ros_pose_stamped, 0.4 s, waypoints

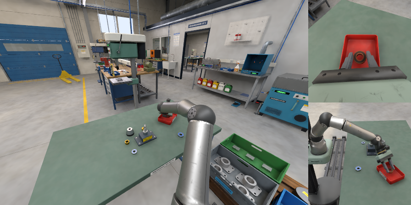R 631 -420 43, 40 -59 -70, -82 -57 0, 41. Camera 11 102 568, 76 -46 -45, -52 -85 0
pose: {position: {x: 0.6311, y: -0.4203, z: 0.0431}, orientation: {x: 0.816, y: -0.429, z: 0.342, w: 0.179}}
gripper: {position: 0.0408}

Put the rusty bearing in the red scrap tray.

pose: {position: {x: 0.6315, y: -0.4200, z: 0.0226}, orientation: {x: 0.816, y: -0.430, z: 0.342, w: 0.179}}
gripper: {position: 0.0558}
